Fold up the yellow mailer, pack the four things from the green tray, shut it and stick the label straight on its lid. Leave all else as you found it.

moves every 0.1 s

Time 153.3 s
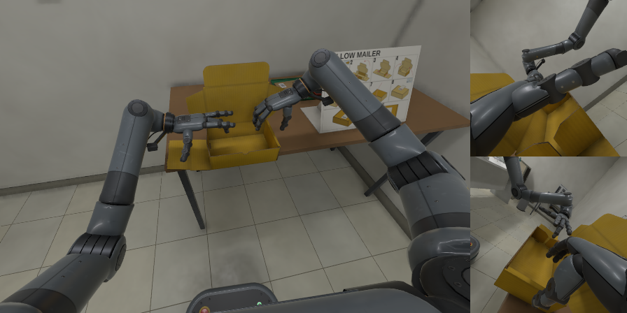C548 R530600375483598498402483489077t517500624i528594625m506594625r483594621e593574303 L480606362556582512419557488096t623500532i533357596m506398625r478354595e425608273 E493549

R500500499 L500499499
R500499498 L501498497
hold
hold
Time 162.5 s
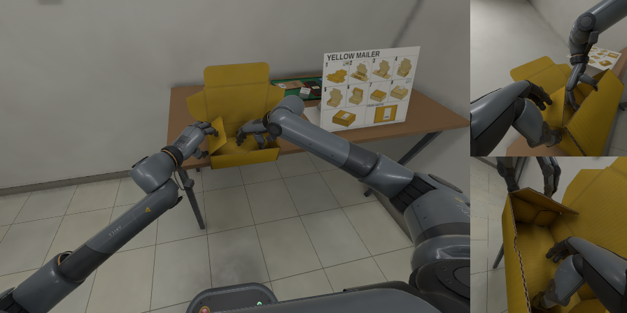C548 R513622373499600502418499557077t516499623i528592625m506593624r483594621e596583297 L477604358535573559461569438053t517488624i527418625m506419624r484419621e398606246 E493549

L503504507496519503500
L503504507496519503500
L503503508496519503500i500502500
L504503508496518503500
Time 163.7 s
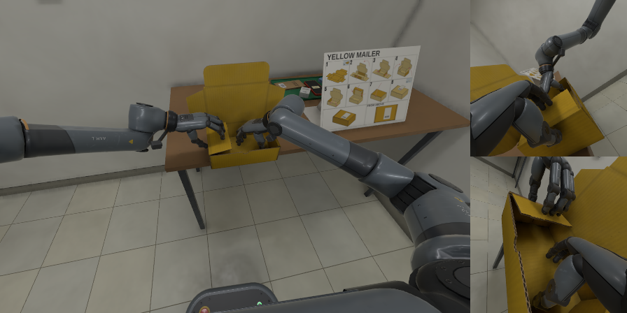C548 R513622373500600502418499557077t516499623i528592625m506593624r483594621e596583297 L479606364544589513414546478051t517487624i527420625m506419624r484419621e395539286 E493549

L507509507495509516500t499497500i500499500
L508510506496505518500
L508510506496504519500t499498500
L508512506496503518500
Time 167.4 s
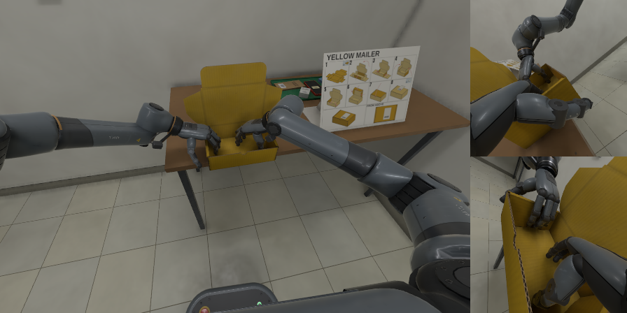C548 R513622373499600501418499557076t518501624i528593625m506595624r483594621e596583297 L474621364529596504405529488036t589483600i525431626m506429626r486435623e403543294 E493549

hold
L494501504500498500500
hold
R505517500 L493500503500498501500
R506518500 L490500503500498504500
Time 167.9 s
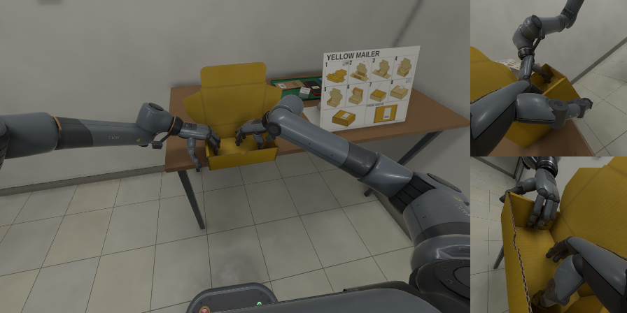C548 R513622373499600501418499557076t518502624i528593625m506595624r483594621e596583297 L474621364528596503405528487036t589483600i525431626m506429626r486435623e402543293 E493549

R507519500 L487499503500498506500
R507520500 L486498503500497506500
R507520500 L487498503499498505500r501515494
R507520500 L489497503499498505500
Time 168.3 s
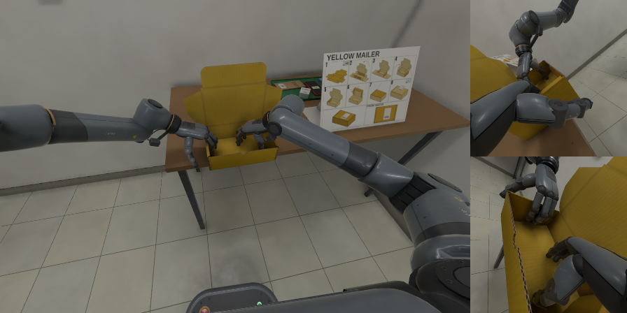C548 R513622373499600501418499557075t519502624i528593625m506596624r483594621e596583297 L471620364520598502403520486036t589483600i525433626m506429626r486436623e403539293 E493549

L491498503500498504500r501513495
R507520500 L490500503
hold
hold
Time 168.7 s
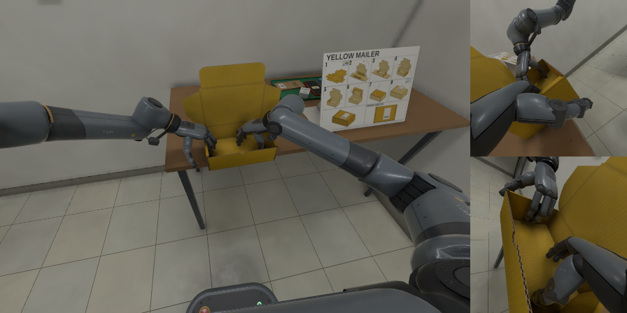C548 R513622373500600501418499557074t520504624i528593625m506596624r483594621e596583297 L470620364517598502402517486036t589483600i525431626m506429626r486434623e403537293 E493549

hold
hold
L493504504500498499500
L494508503501497497500
L494512503501497495500
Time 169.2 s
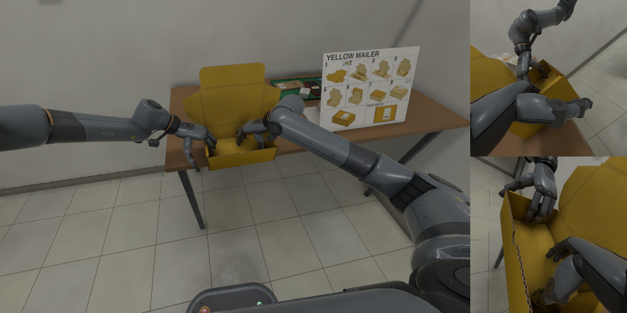C548 R513622373500600501418499557074t520504624i528593625m506596624r483594621e596583297 L470621364520598504403521485036t589483600i525432626m506429626r486435622e402538293 E493549

L494515503501498495500
L493515503
Rt497496500 L492515503
L492516503
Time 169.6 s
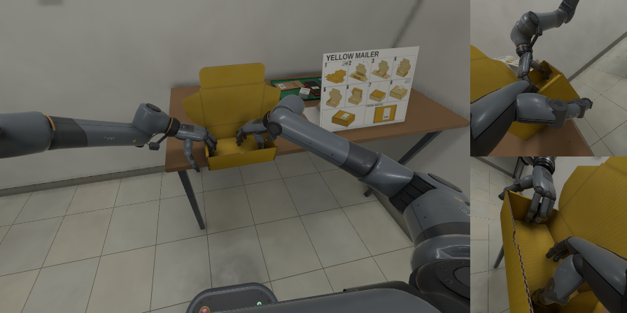C548 R513622373500600501418499557073t520505624i528593625m506597625r483594621e596583297 L470622364524597505404524486035t589483600i525433625m506429626r486438621e401541293 E493549

L492517503
hold
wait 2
R504517500 L492513502
R502511500 L494511502
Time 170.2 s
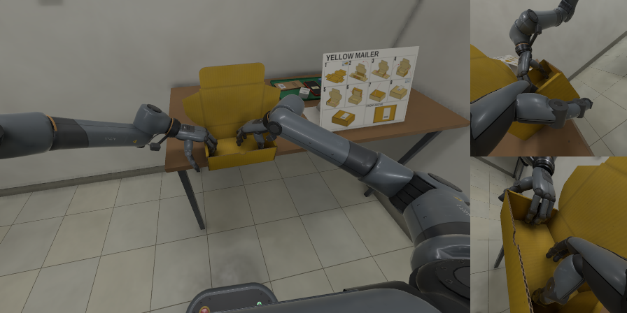C548 R514622373500600501418500557073t520505624i528593625m506597624r483594621e596583297 L471623364523597505404524485035t589483600i525433625m506429626r486439621e401542293 E493549

R498508503 L492510505
R492509508 L486510510i500503500
R487509513 L479510515
R484509517 L476511519
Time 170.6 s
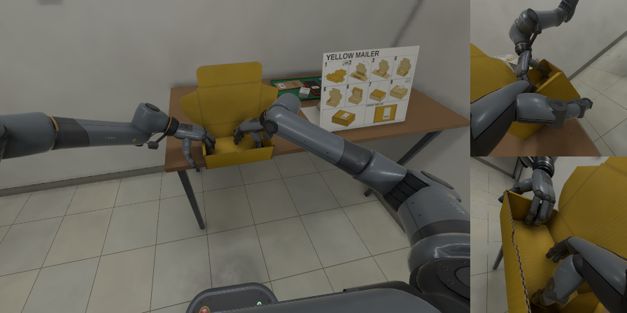C548 R510622375499600501418499557075t519502624i528593625m506594625r483594621e592583300 L468623367524597505404524486034t589483600i525435625m506429626r486440621e402543294 E493549

R483509520 L474512521
R483509520 L474513522
R482510520 L475514521
R482510520 L474514521499498501500
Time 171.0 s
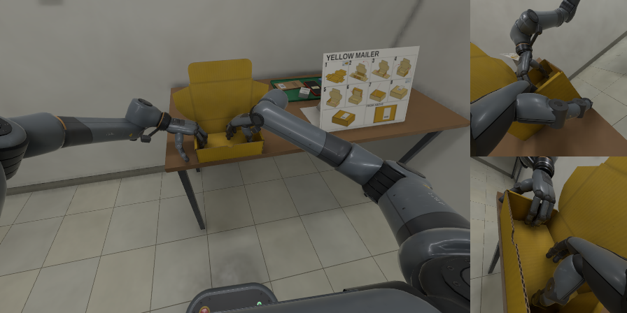C548 R502622383499600501418499557076t519501624i528593625m506594625r483594621e583583306 L460623374525597505404525486034t589483600i525436625m506429626r486441621e405547296 E493549

R483510519 L475514520
R485510517 L476515519
R489510513 L481515515
R495510508 L487515509
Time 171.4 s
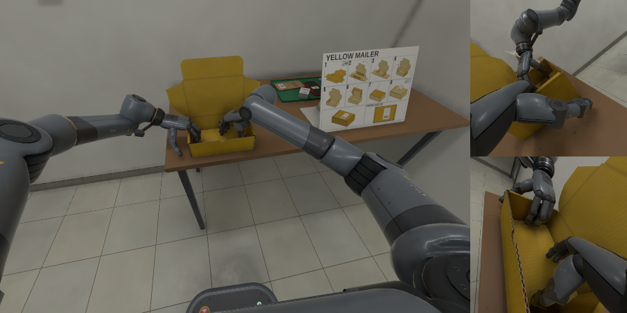C548 R495622389499600501418499557076t519500624i528593625m506593624r483594621e575582310 L453623380525597504404525486034t589483600i525436625m506429626r486441621e409552299 E493549

hold
hold
R501510503
R501507503t498501500 L495510503
R501499503 L499499503
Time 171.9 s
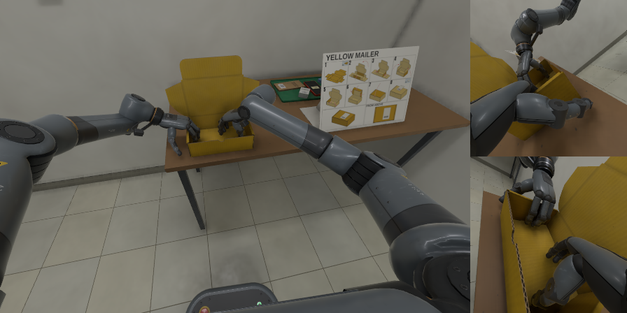C548 R495622389499600501418499557076t519500624i528593625m506594625r483594621e574582310 L453623381524597504404525485034t589483600i525436625m506429626r486441621e409552298 E493549

R501489503 L501484503
R500478501t499499500i500501500 L501466501499498502500
R500469499 L499453497
R501465499 L493450491499499503500
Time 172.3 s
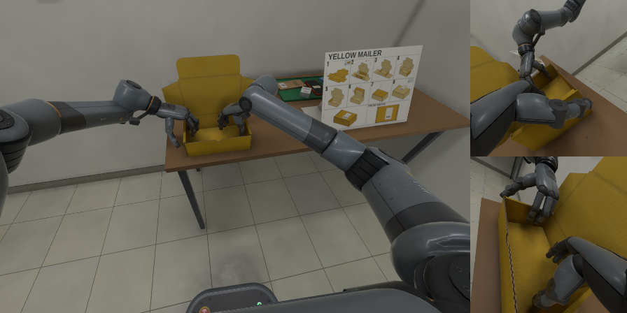C548 R495614389499600501418499557077t517500624i528593625m506594625r483594621e575579310 L453611380522598504404522483033t589483600i525437625m506429626r487449618e406542295 E493549

R502465499 L484457485
R503464498500501500500m500501500 L472469476499499501500e475468475
R508465494500504500500 L464479468499499501500
R513467487500506500500 L462482465500499501500
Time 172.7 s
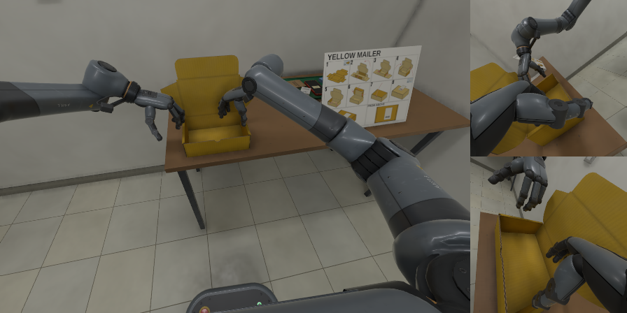C548 R497599387499600501419499559078t517500624i528594625m506594625r483594621e578573311 L442596370519598503404519481033t589483600i525437625m506429626r487449618e397529285 E493549

R519473483500509499500 L461485464
R524479480499511500500 L461486464499499500500e472494461
R527484478499512500500 L461486465
R528485477499512499500 L461486465499499501500
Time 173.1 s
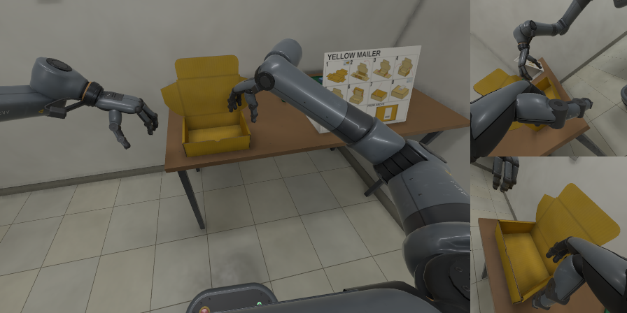C548 R507589379499600501429499570078t517500624i528594625m506594625r483594621e589572307 L426590355518598504404519480033t589483600i525437625m506429626r487449618e385525268 E493549

R528486477499512499500 L461485464
R529486477499512500500e527492482 L461485464
R528486477499513500500 L461486465499500500500e487502462
R528486477499513499500 L461486465499499501500e489504463
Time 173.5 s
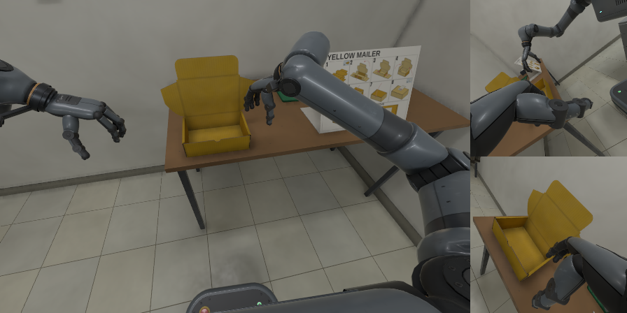C548 R519583370500600500443499582078t517500624i528594625m506594625r483594621e600569299 L409583340517598504404518478033t589483600i525437625m506429626r487449618e378524251 E493549

R528487477499512499500 L460486465
R528486478499512499500 L460485465
R526487479499511500500 L461486465499499500500
R524488481499510500500 L464487467
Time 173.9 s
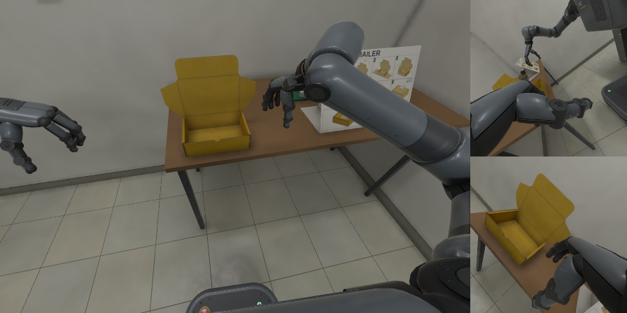C548 R531577360500600500459500591078t517500624i528594625m506594625r483594621e609566291 L393577324517599504404517477033t589483600i525437625m506429626r487449618e375526236 E493549

R522490482499510499500 L466488470499499501500
R519490484499509499500 L470489474
R514493488499506499500 L478492481
R507497495 L489496491
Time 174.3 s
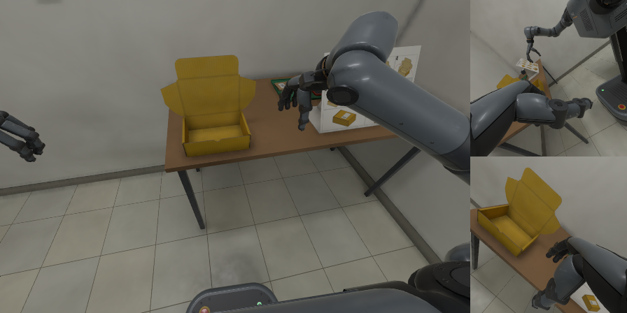C548 R539572353501600500470501595078t517500624i528594625m506594625r483594621e615562284 L381572313516599504404517476033t589483600i525437625m506429626r487449618e375527227 E493549

R502500500500501500500
hold
R500500500
hold
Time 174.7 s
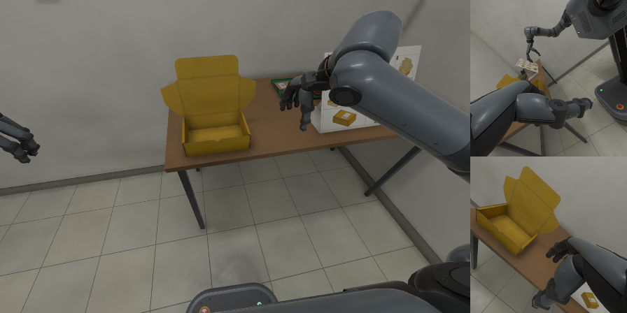C548 R539572353501600499471501596078t517500624i528594625m506594625r483594621e615562283 L380572313516599504404516476033t589483600i525437625m506429626r487449618e375527227 E493549

hold
R501500500 L500500498
R501500500
L500499499
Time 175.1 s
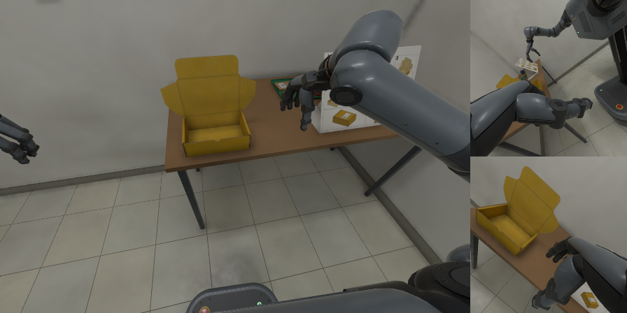C548 R539572353501600499471501596078t517500624i528594625m506594625r483594621e615562283 L380572312516599504404516476033t589483600i525437625m506429626r487449618e375527226 E493549

hold
hold
hold
R500497500 L500498500
R500491500e500490500 L500492500e500492499
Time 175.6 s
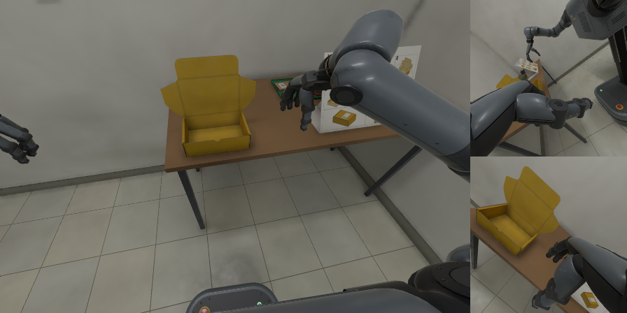C548 R539572353501600499471501596078t517500624i528594625m506594625r483594621e615562283 L380572312516599503404516476033t589483600i525437625m506429626r487449618e375527226 E493549

R500484500e500482500 L500484500e500483499
R500478500e500478500 L500478499e500478499
R500474499e499477502 L501473499e500478499
R500474500e499477502 L500474500e500479500
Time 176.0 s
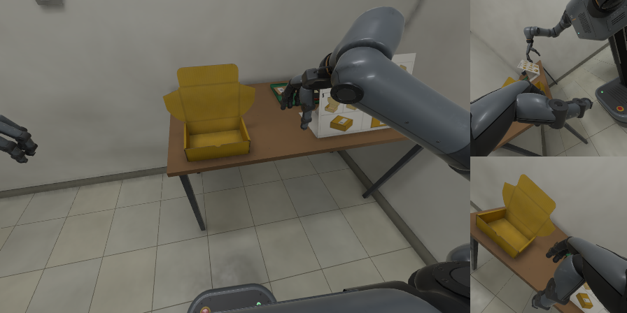C548 R539571353501600499471501596078t517500624i528594625m506594625r483594621e615561284 L380571312516599504404516476033t589483600i525437625m506429626r487449618e375527226 E493549

R500479500e500479500 L500479500e500480500
R500482500e500481499 L500482500e500480500
R500480500e500480500 L500480500e500479500
R500478500e500479500 L500478500e500479500
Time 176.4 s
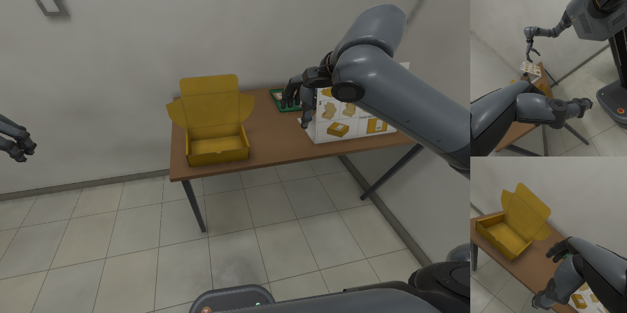C548 R539571353501600499471501596078t517500624i528594625m506594625r483594621e615561284 L380570312516599504404516476033t589483600i525437625m506429626r487449618e375527226 E493549

R500479500e500479500 L500479500e500479500
R501479500e500479500 L500479500e500479500
R500480500e500479500 L500480500e500479500
R500484500e501481498 L500484500e500479500
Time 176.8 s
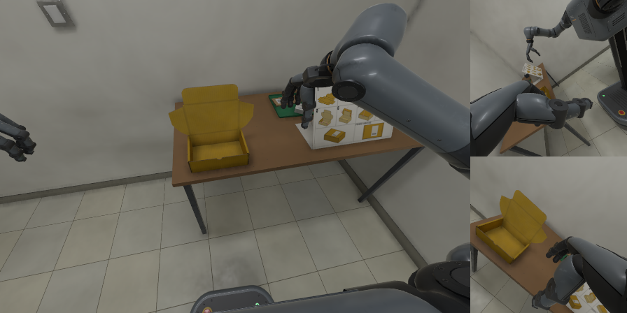C548 R539570353501600499471501596078t517500624i528594625m506594625r483594621e615561284 L380570312516599504404516476033t589483600i525437625m506429626r487449618e375527226 E493549

R500492499e501487498 L500492500e500486500
R500498499
hold
hold
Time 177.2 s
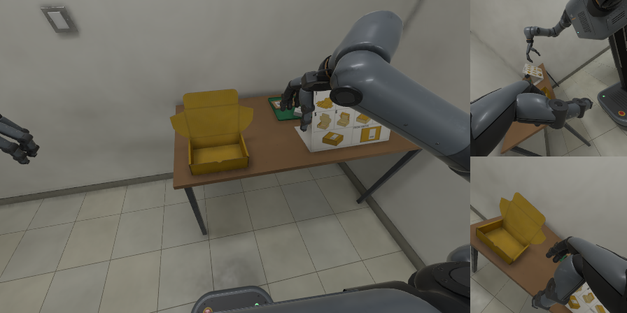C548 R539572353501600499471501596078t517500624i528594625m506594625r483594621e615562283 L380572312516599503404516476033t589483600i525437625m506429626r487449618e375527227 E493549

hold
hold
hold
R500499502501499499500
R499499504503497498500
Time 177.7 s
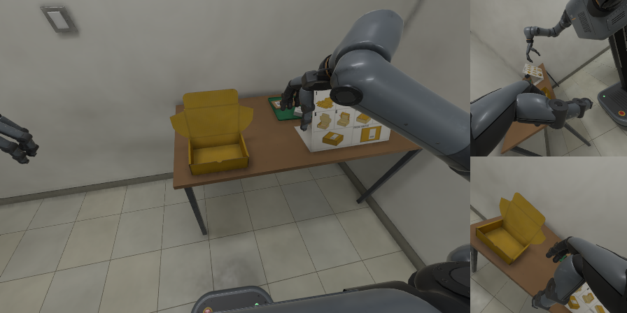C548 R539572353501600500471500596078t517500624i528594625m506594625r483594621e615561283 L380572312516599504404516476033t589483600i525437625m506429626r487449618e375527227 E493549

R497498506505495497500
R496497508507492495500
R495495510509490493500
R494494512511488492500e499494503
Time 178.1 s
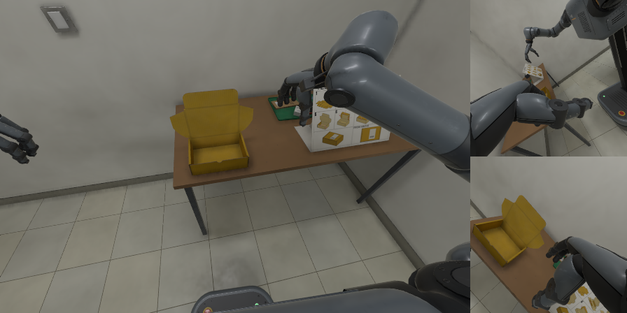C548 R538571357508599510460494591078t517500624i528594625m506594625r483594621e614561285 L380572312516599504404516476033t589483600i525437625m506429626r487449618e375527227 E493549

R493493514513486490500e499493503
R493492515516484487500e499494503
R491490516518483485500e498495504
R489488518520481483500e497494505
